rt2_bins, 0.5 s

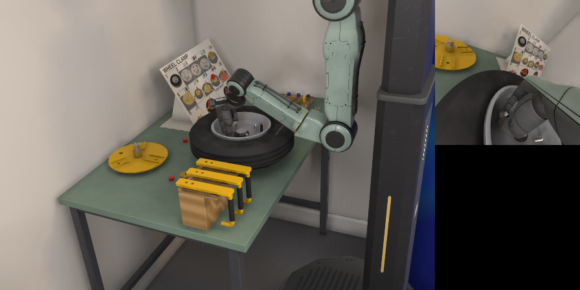R 481 -51 847, 0 0 -100, 73 -68 0, 9, tips 21 37 149, 20 77 150, 8 54 84, -14 51 74. Base. Camera -289 1327 1647, 45 -76 -47, -88 -47 -8

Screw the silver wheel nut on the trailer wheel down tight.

0 128 128 128 128 128 128 255 116 137 127 140 119 127 128 128 128 128 128 128 128 128 128
